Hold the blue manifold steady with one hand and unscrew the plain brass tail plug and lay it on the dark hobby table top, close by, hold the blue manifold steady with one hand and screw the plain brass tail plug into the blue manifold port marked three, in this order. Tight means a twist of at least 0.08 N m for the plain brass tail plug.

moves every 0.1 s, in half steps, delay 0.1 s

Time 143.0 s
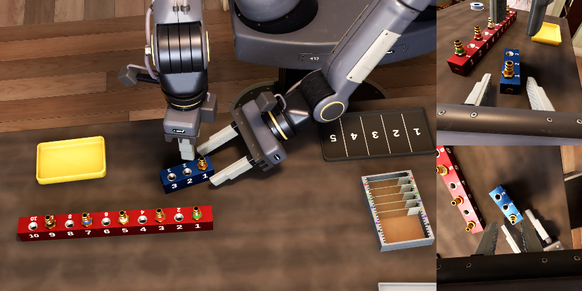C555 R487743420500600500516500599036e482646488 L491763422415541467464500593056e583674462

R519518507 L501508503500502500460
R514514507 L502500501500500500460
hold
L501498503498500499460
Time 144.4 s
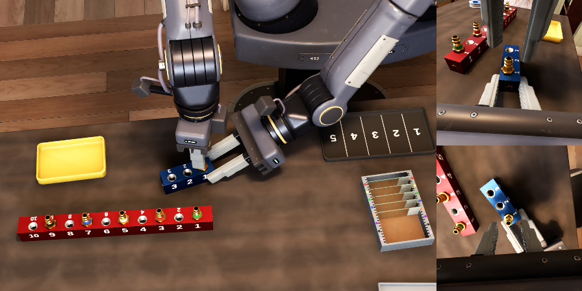C555 R490752421500600500517500599036e483647485 L491764422415541468465500594030e582676461

R501536503
R501526503
R502516501
R502508501500500500475
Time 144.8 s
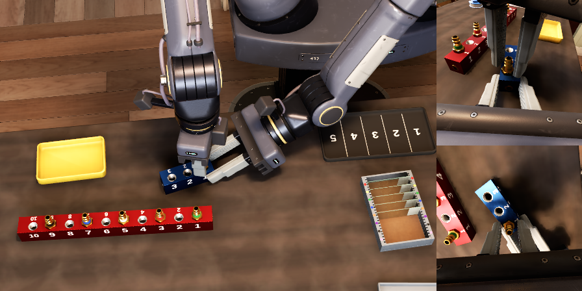C555 R490758420500600500517500599025e483649480 L491764422415541468465500594030e582676461

R502502501
hold
hold
R501500503498454499500
R502500501498408499500e477508502
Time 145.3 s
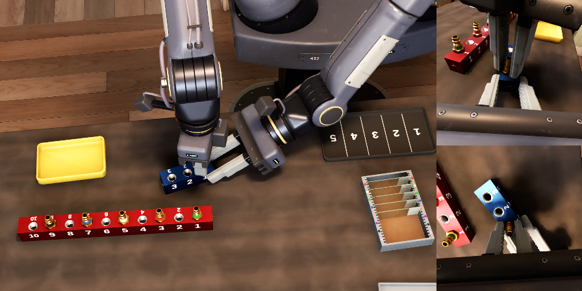C555 R490759420500600500517500599016e483650479 L491764422415541468465500594030e582676461

R501500503500384500500
R501500503500380500500
R501500503500378500500
R501500503500378500500
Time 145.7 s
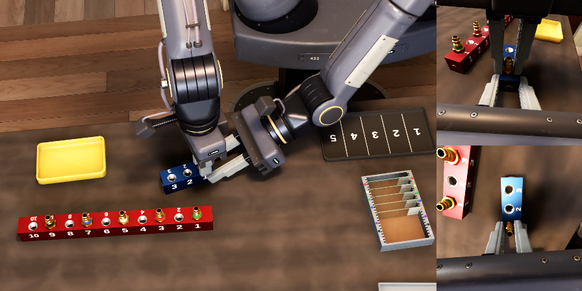C555 R490759420500600500458500591016e478651480 L491764422415541468465500594030e582676461

R501500503500380500500
R501500503500380500500e472514502
R501500503500378500500
R501500503501378498500
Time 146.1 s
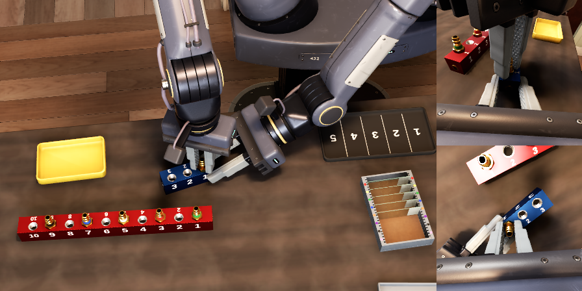C555 R490759420500600500402500519016e474653481 L491764422415541468465500594030e582676461

R501500503501382498500
R501500503500380500500
R501500503500380500500
R501500503500378500500
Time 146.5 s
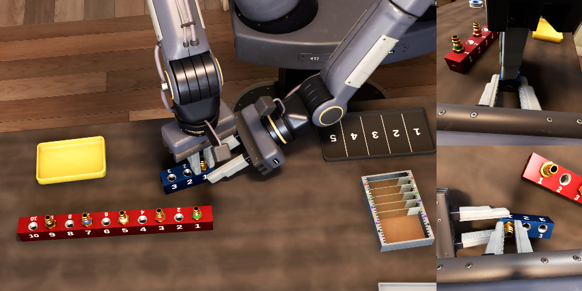C555 R490759420500600500420500440016e470655481 L491764422415541468465500594030e582676461

R501500503500380500500e473520501
R501500503500382500500
R501500503500378500500
R501500503500380500500
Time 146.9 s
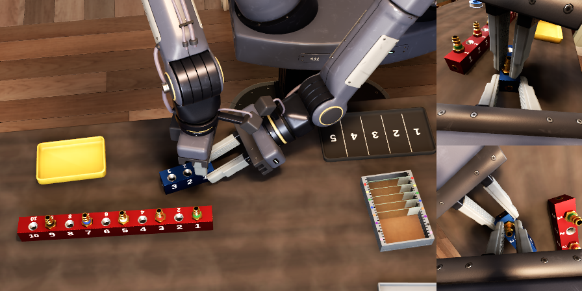C555 R490759420500600500492500400016e465658482 L491764422415541468465500594030e582676461

R501500503500378500500
R501500503500390500510
R501500503500426500509
hold
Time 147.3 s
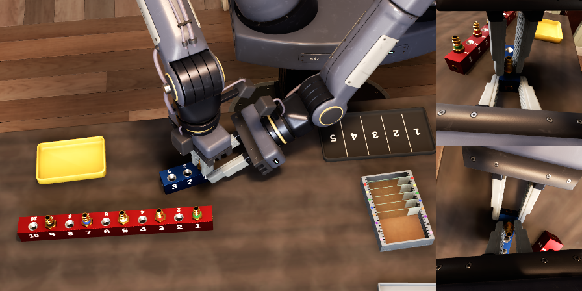C555 R490759420500600500568500426016e461661482 L491764422415541468465500594030e582676461

hold
R502498501500508500500
R502498501500546500500e501498498
R502498501500588500500
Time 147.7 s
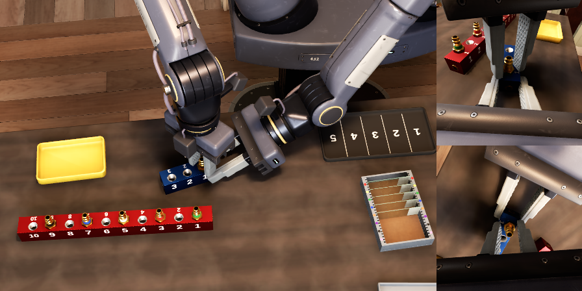C555 R490759421500600501576500434025e461662482 L491764422415541468465500594030e582676461

R501498503500614500500
R502496501500618500500
R501496503500618500500
R502498501499618502500
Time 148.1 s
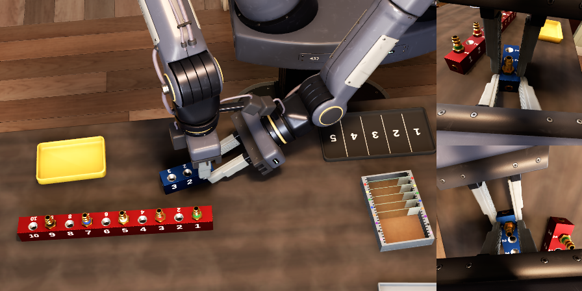C555 R490759420501600501515501401025e464659482 L491764422415541468465500594030e582676461

R501498503499618502500
R504498502500620500500e517490497
R501498503500618500500
R502498501500620500500
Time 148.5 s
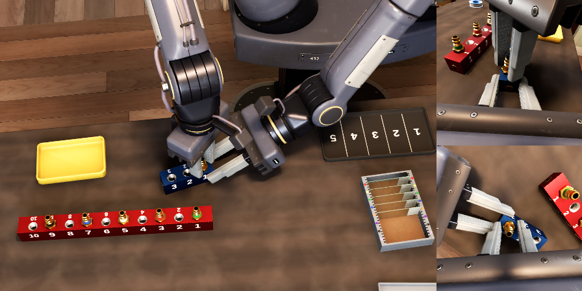C555 R490759420500600500437500422025e469656481 L491764422415541468465500594030e582676461

R502498501500620500500
R502498501500620500500
R501500503500618500500
R501498503500620500500e517494497
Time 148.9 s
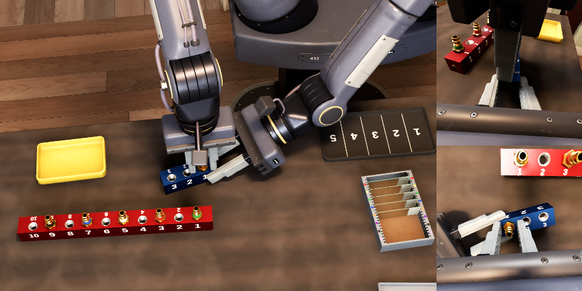C555 R490759420501600500400501495025e473653481 L491764422415541468465500594030e582676461

R501498503500620500500
R501498503500618500500
R502498501500618500500
R502498501501620503500
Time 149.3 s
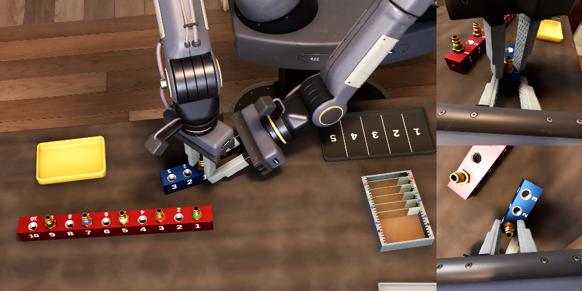C555 R490759420500600499422501563025e477652481 L491764422415541468465500594030e582676461

R501498503501616503500
R501498503500608500475
R501498503498574499500
hold
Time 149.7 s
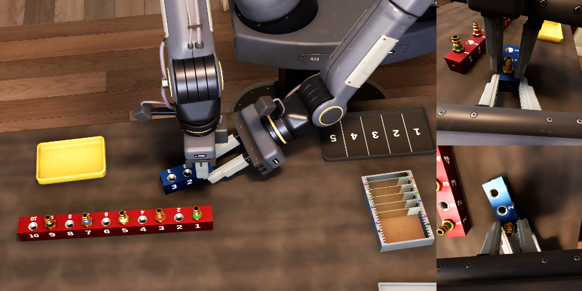C555 R490760420500600500504500600025e482650480 L491764422415541468465500594030e582676461

hold
R502498501500500500500
hold
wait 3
R502498501500454500500e485506499
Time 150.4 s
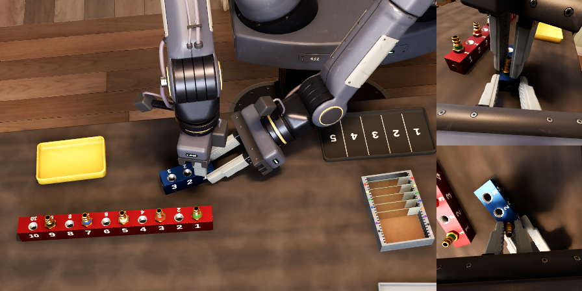C555 R490759420500600500517500599016e483650480 L491764422415541468465500594030e582676461

R502498501500406500500
R501498503500382500500
R501498503500382500500
R503498504500380500500
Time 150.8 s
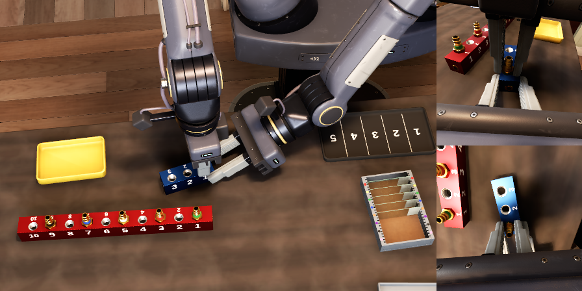C555 R490759420500600500467500594016e479651480 L491764422415541468465500594030e582676461

R503498504500380500500
R503498504500382500500
R501498503500380500500e473514501
R501498503500382500500
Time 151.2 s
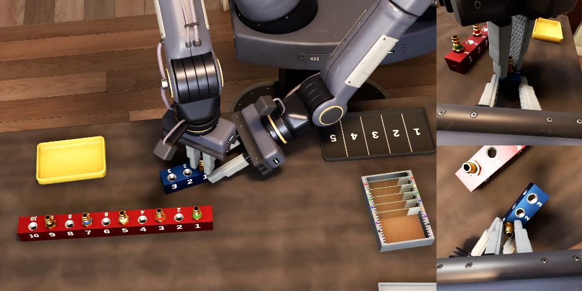C555 R490759420500600499407500538016e476652481 L491764422415541468465500594030e582676461

R501498503500380500500
R501498503500380500500
R501498503500382500500
R501498503500382500500
